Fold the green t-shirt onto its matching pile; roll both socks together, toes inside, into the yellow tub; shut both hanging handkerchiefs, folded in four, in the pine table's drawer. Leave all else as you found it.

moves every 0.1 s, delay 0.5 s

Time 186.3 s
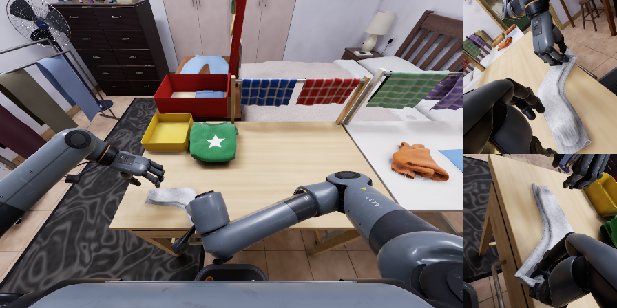C550 R478634295513598483439522576001t517537624i524555625m506555625r487551621e576591300 L428622326506600500400506499056t517490624i527418624m506417625r484417621e379578244 E500550

Rt505541481i498479490m500489493
Rt506542479i498478489m500488493
hold
hold
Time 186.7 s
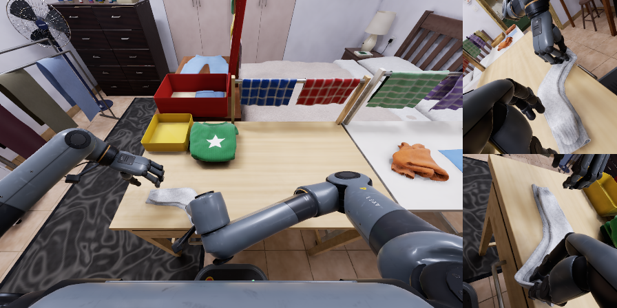C550 R478634295513598483439522577000t516535625i524551625m506551626r487548621e576591300 L428622326506600500400506499056t517490624i527418624m506417625r484417621e379578244 E500550

Rt506540480
hold
hold
hold
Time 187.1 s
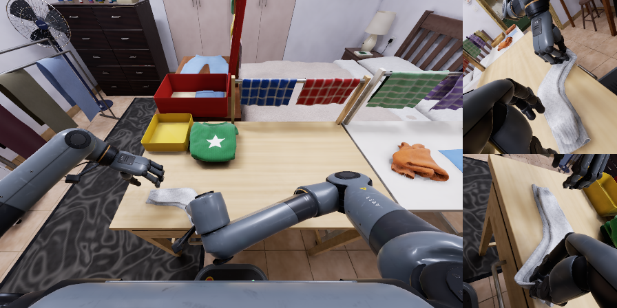C550 R478634295513598483439522577000t516538625i524552625m506552626r487548621e576591300 L428622326506600500400506499056t517490624i527418624m506417625r484417621e379578244 E500550

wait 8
R500500501499500500500
R498499502496500497500
R497498504493500494500
R496497505491500493500
R495496506491500493500
R495496507491500492500
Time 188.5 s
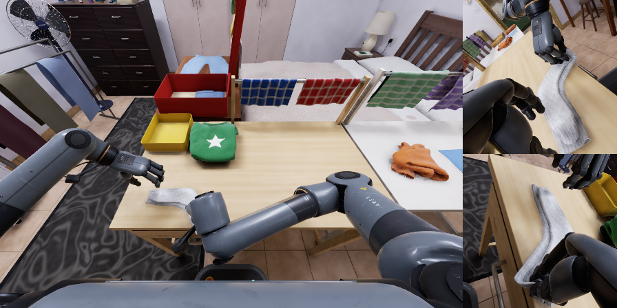C550 R478634295513598483439522577000t516538625i524552625m506552626r487548621e576591300 L428622326506600500400506499056t517490624i527418624m506417625r484417621e379578244 E500550

R495496507491500492500
R495497506491500493500
R496498504492500494500
R497498503499499499500t505530487i499483493m500492495r500502500
